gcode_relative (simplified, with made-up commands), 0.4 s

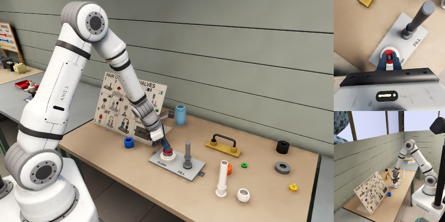R 529 68 69, 37 -18 -91, -45 -89 0, 16. Base. Camera 109 -597 679, 47 74 -48, 84 -55 -3

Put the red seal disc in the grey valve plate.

G91 G1 X0.2 Y-0.1 Z-18.3 A0.0 B0.0 C0.0 S14.1
